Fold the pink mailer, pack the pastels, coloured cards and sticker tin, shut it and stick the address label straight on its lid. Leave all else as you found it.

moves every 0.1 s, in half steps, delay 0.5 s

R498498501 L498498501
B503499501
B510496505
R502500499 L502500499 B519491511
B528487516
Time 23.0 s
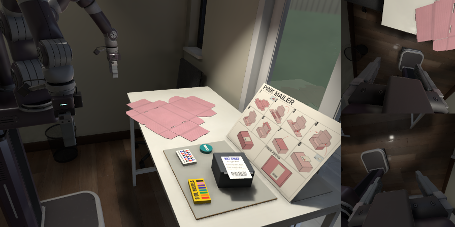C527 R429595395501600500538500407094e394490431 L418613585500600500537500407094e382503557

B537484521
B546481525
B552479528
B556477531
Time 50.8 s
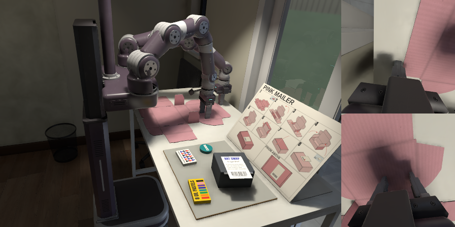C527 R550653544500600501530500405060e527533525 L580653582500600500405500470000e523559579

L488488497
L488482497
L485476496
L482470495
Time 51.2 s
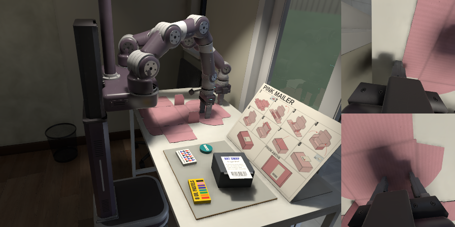C527 R550653544500600500530500405060e527533525 L579653581502600500405502470000e522556578

L477468492
L475468491
L472472490
L469478489
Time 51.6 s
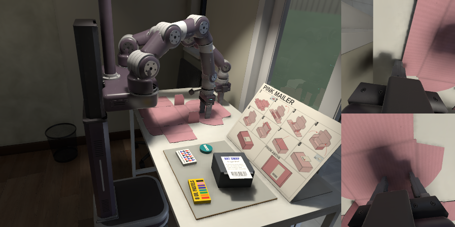C527 R550653544500600500530500405060e527533525 L579650581502600500405502470000e522553578

L467484490
L465490489
L460500487
L454508485
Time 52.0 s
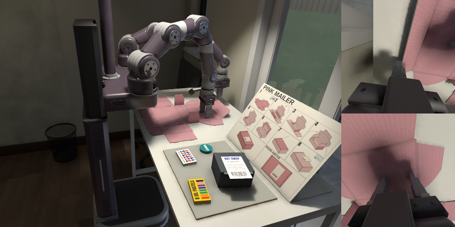C527 R550653544500600500530500405060e527533525 L576643580502600500405502470000e520545578

L452514486
L458512488
L460518487
L460524487
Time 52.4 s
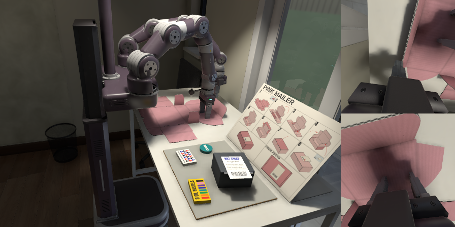C527 R550653544500600500530500405060e527533525 L570638578502600500405502470000e517538577

L465528489
L470532491
L478532494
L481532495
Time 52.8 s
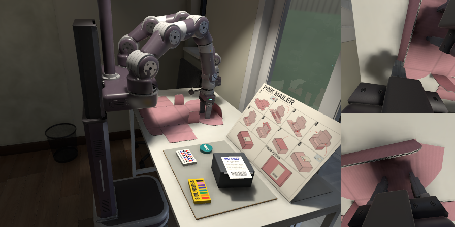C527 R550653544500600501530500405060e527533525 L561640575501600500405501470000e514533575

L488520498
hold
hold
L500498500
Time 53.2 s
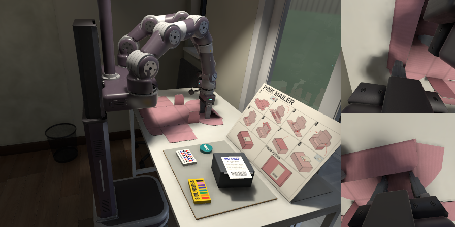C527 R550653544500600501530500405060e527533525 L554646573501600500405501470000e513533574

L511482504
L525462509
L540458513
L549466518
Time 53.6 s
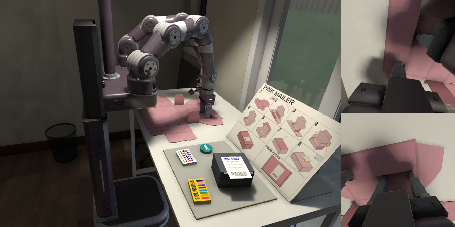C527 R550653544500600501530500405060e527533525 L552649573501600500405501470000e514535573

L556478519
L556486519
L538492512
L515498504
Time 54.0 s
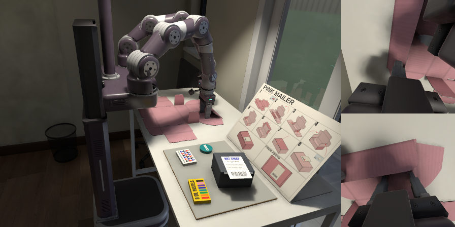C527 R550653544500600501530500405060e527533525 L556644574500600500405500470000e513533574

hold
hold
hold
hold
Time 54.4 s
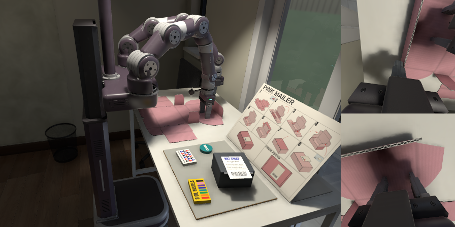C527 R550653544500600501530500405060e527533525 L567639577500600500405500470000e515535576

L503502503
L505502502
hold
hold
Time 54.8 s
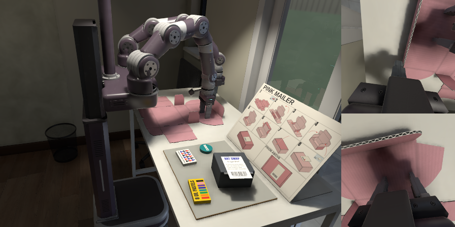C527 R550653544500600501530500405060e527533525 L567639577500600500405500470000e516536576

hold
R500504496 L494496522500478500500
R505484487498500501480 L488490542500454500500
R514468468 L479486553500438500500
R524460449500500500484 L470484556500428500500
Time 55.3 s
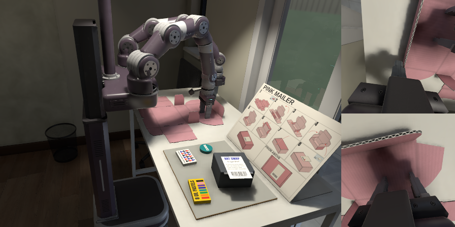C527 R550653544500600501530500405060e527533525 L568639578500600500405500470000e516537576

R528466438 L459490552500424500500
R531472436499500498489 L454498546500424500500
R534476437 L448508536501424502500
R534478437500500500490 L440516528501424502500
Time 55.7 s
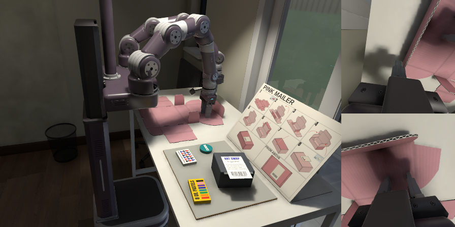C527 R551651542500600500530500405040e527532524 L567639584500600500414500449000e515535579

R532492438 L435522521500426500500
R531508441500500500495 L434528518500426500500
R525530457 L442544512500432500500
R517548478497498499500 L455558506501444502500
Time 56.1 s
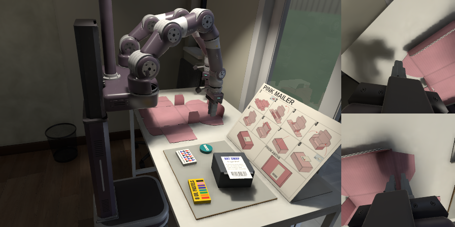C527 R558644529500600500530500405018e529525514 L558637595501600499455500411000e511530586

R508542492 L474550500501466502500
R502526499 L490530498
R498514501 L497514497
R496510502 L498506496
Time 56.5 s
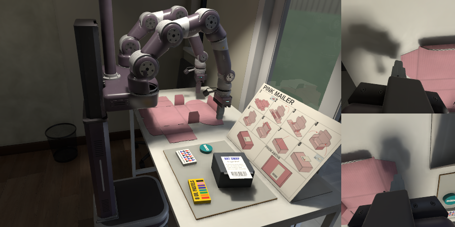C527 R565643517500600501530501405000e533525505 L545643600501600500510500401000e507527590

R498506501 L499506498
R500506500 L500506500
R499506498 L498506501
R497504499 L498508501
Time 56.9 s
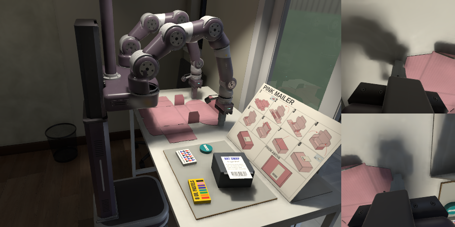C527 R567651515500600500531500405000e537531504 L540652600500600500531500405000e509533592

R498502501
hold
hold
L499504498
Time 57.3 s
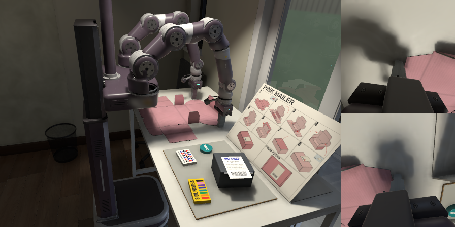C527 R567653515500600500531500405000e538533505 L540653600500600500531500405000e509534592

R497500499 L500502496
R495500504 L501502491
R495500509 L503502486
R493500509 L502502484
R495500509 L501502487
R496498506 L501498491
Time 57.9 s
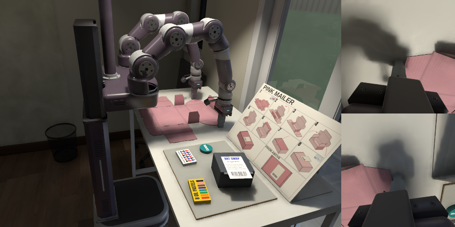C527 R567653515500600500531500405000e538534505 L540653600500600500531500405000e510534592

R497492503 L499494494
R497486503 L499486494
R498480505 L499480494
R497472508 L502474490
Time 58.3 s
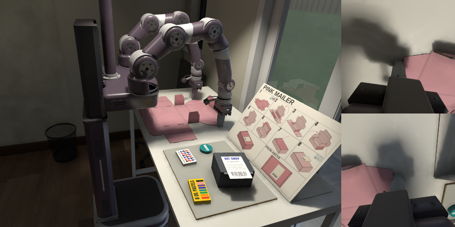C527 R566653517500600500531500405000e538533506 L541653598500600500531500405000e510534590

R496468511 L503470488
R494468516 L504466485
R492468521 L507466480
R492470523 L508468477
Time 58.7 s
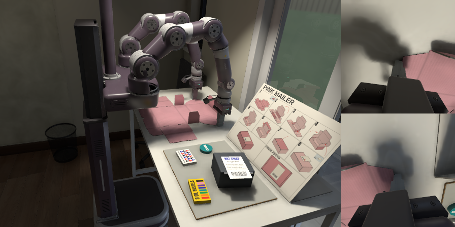C527 R566652517500600499531499405000e537532506 L541652597500600501530501405000e509533590

R492476523 L509474475
R494486516 L509482470497500499500
L511488465495500498500
L514500457491500495500
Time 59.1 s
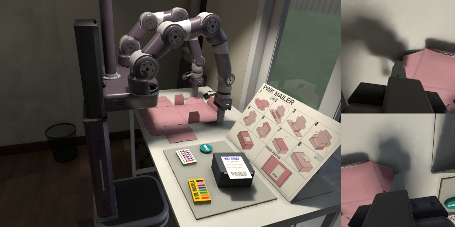C527 R566646518500600499531499405000e534528506 L541646596500600501530501405000e508529588

L516508452487500495500
L515512450485500496500
L514516451484500494500
L512526456482500495500
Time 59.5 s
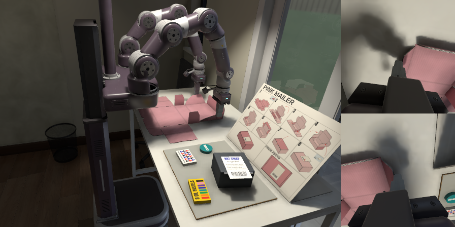C527 R564641522500600499531499405000e532524508 L543641591500600500530500405000e506525584

R497496503 L511534460482500495500
R496494515503502501500 L509538470487500495500
R490492528504502500500 L504538479492500497500
R486496539507500501500 L502522488
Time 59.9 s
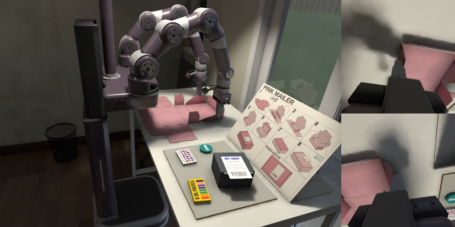C527 R564641522500600500531500405000e532524508 L546642581502600493530492405000e508526581

R483504546512500503500
R484514548515500504500 L497508497
R484520548516500506500
R485528546518500505500
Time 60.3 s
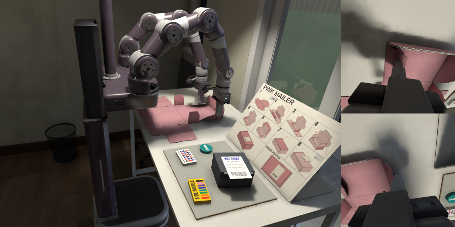C527 R564641524500600500530500405000e531524508 L549649573506598482530481406000e511533580

R486536539518500505500
R490540528512500503500
R493538520507500501500 L496504500
R496524511504500500500 L493484509503500501500
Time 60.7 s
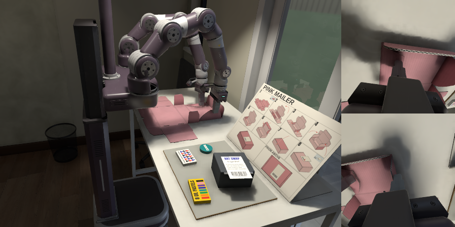C527 R561641533498600508530508405000e530525512 L549651572507598481530479407000e511534580

L488462523508500503500
L485452537515500504500
L484458548518500505500
L482472555518500505500
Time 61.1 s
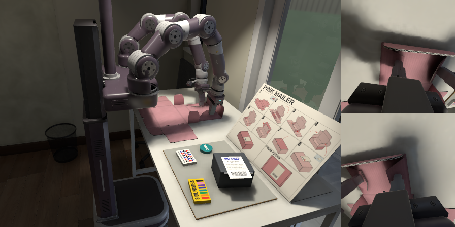C527 R558649541494598518530519406000e532532514 L549651572507598481530479407000e511534580

L480478561518500507500
L480472559516500506500
R497500499 L484464553510500502500
R502480488496500500500 L483458546505500502500
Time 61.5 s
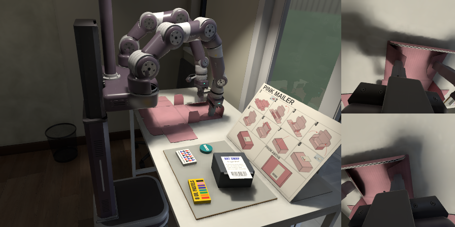C527 R558651543494598520530521407000e533534515 L547645576505599486530485406000e509529581

R506458473492500497500 L484458539
R509452461487500495500 L491472524
R512458451482500495500
R517470443481500495500 L498498501
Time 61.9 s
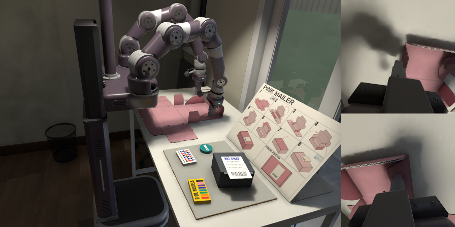C527 R558651543494598520530521407000e533534515 L544639588501600498530497405000e506524584

R521478437481500495500
R518474440485500496500
R516464445489500496500
R512458451
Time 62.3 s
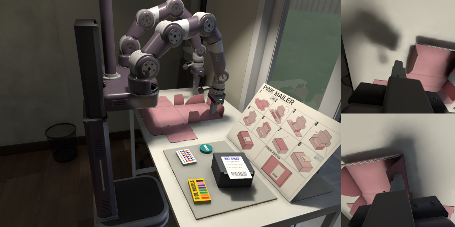C527 R559645538496599514530515406000e531528513 L541632596500600499530499405000e501518587

R510460458
R507474475
R502490490
hold
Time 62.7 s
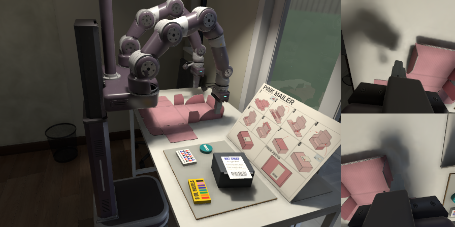C527 R563639526499600503531503405000e530523509 L541632596500600500530500405000e501518587

L498498501
hold
hold
L497498499
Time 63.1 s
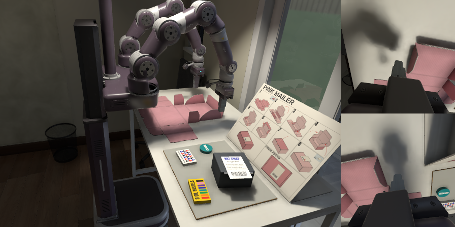C527 R566632518500600501531501405000e528518503 L541632596500600500530500405000e501518587

R497498499 L495496498
hold
hold
hold
B499500500
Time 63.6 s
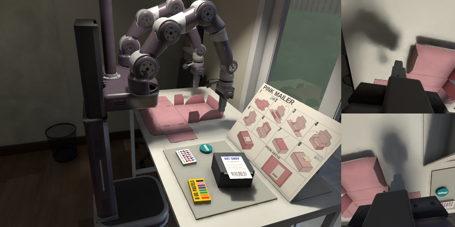C527 R566632518500600500531500405000e528517503 L541632596500600500530500405000e501518587

B491500500
B478499501
B465499502
B454499503
B445498503
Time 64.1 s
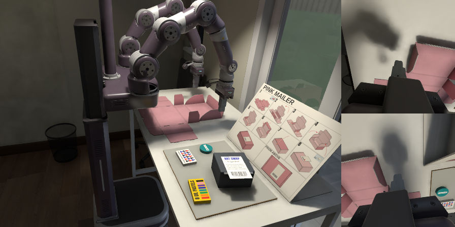C527 R566632518500600500531500405000e528517503 L541631596500600500530500405000e501518587

B440498503
B439498504
B443498504
B451499503
